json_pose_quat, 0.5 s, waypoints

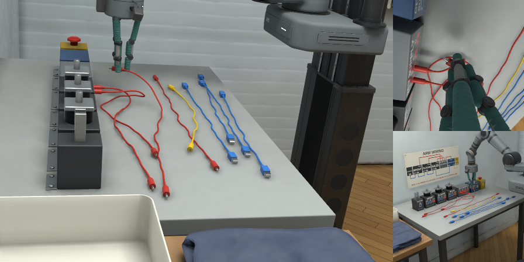R 598 77 92, 0 -1 -100, -51 -86 1, 18. Base. Camera 756 1503 495, -24 -90 -37, -97 22 10
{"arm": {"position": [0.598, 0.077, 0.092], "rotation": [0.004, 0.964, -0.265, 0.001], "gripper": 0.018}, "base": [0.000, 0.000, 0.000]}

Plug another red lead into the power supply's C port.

{"arm": {"position": [0.627, 0.089, 0.061], "rotation": [0.001, 0.996, -0.093, 0.005], "gripper": 0.013}}
